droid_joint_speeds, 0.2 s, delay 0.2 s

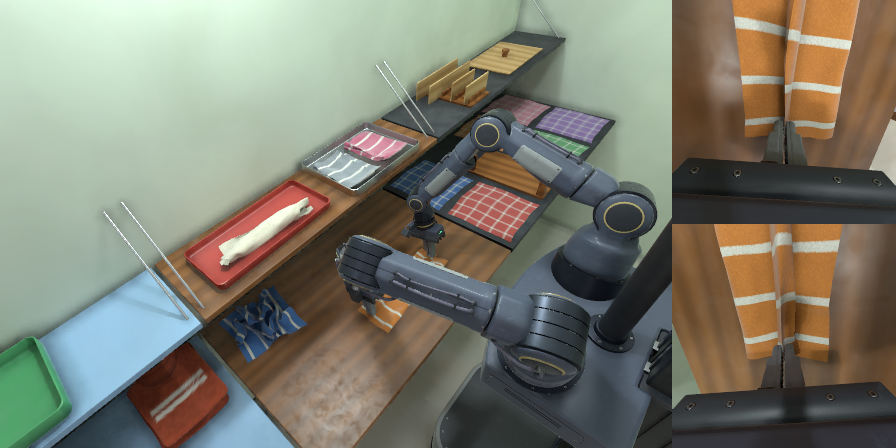R joints -7 75 -9 75 -13 49 -74, 486 -128 23, -27 0 -96, 96 0 -27, 2. L joints 15 74 18 74 -47 59 -60, 494 183 24, -28 0 -96, -96 -1 28, 2. Torso joints 590. Base. Camera 50 659 1013, 55 -48 -69, -72 -69 -10

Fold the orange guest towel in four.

[0.00, 0.00, 0.00, 0.00, 0.00, 0.00, 0.00, 1.00, 0.01, 0.01, 0.00, -0.02, 0.00, 0.01, -0.02, 1.00, 0.000, 0.000, 0.000, 0.00]
